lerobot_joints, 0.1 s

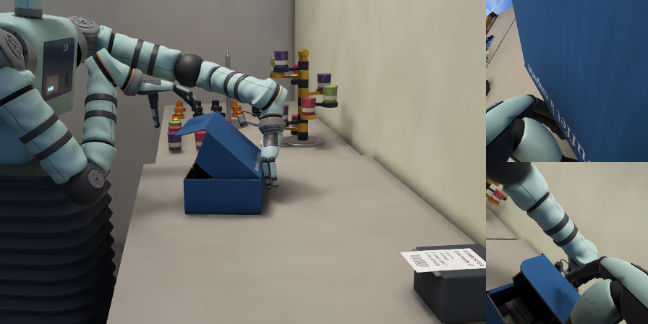R joints 38 1 -53 136 29 -131 89, 362 64 200, 36 21 -91, 87 27 41, 81, tips 12 -10 103, 18 89 104, 3 89 105. L joints 76 29 -67 59 111 -72 -33, 594 59 42, 10 21 -97, -2 98 20, 36, tips 13 -15 105, 18 -64 106, 3 -63 105. Torso joints 227. Base. Camera 669 -1426 464, -9 96 -25, 100 9 -2
{"right_j1.pos": 37.6, "right_j2.pos": 0.9, "right_j3.pos": -52.5, "right_j4.pos": 135.8, "right_j5.pos": 29.0, "right_j6.pos": -130.9, "right_j7.pos": 89.3, "right_grip.pos": 100, "right_thumb_x.pos": 12.4, "right_thumb_y.pos": -10.2, "right_thumb_z.pos": 103.3, "right_index_x.pos": 18.0, "right_index_y.pos": 89.1, "right_index_z.pos": 104.2, "right_middle_x.pos": 3.3, "right_middle_y.pos": 89.4, "right_middle_z.pos": 105.0, "left_j1.pos": 76.3, "left_j2.pos": 29.5, "left_j3.pos": -66.9, "left_j4.pos": 58.8, "left_j5.pos": 110.9, "left_j6.pos": -71.8, "left_j7.pos": -33.4, "left_grip.pos": 45, "left_thumb_x.pos": 12.9, "left_thumb_y.pos": -15.0, "left_thumb_z.pos": 104.5, "left_index_x.pos": 17.8, "left_index_y.pos": -63.5, "left_index_z.pos": 105.6, "left_middle_x.pos": 3.3, "left_middle_y.pos": -63.5, "left_middle_z.pos": 105.4, "t1.pos": 227.0, "forward.pos": 0.0, "left.pos": 0.0, "turn_left.pos": 0.0}

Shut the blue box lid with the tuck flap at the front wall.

{"right_j1.pos": 41.9, "right_j2.pos": 3.7, "right_j3.pos": -48.6, "right_j4.pos": 129.7, "right_j5.pos": 30.6, "right_j6.pos": -123.6, "right_j7.pos": 88.2, "right_grip.pos": 100, "right_thumb_x.pos": 12.4, "right_thumb_y.pos": -10.2, "right_thumb_z.pos": 103.4, "right_index_x.pos": 17.9, "right_index_y.pos": 88.9, "right_index_z.pos": 103.8, "right_middle_x.pos": 3.4, "right_middle_y.pos": 89.6, "right_middle_z.pos": 105.0, "left_j1.pos": 76.3, "left_j2.pos": 29.6, "left_j3.pos": -66.9, "left_j4.pos": 59.1, "left_j5.pos": 110.8, "left_j6.pos": -71.7, "left_j7.pos": -33.3, "left_grip.pos": 44, "left_thumb_x.pos": 12.8, "left_thumb_y.pos": -15.0, "left_thumb_z.pos": 104.5, "left_index_x.pos": 17.9, "left_index_y.pos": -63.9, "left_index_z.pos": 105.0, "left_middle_x.pos": 3.3, "left_middle_y.pos": -63.1, "left_middle_z.pos": 105.3, "t1.pos": 226.9, "forward.pos": 0.0, "left.pos": 0.0, "turn_left.pos": 0.0}
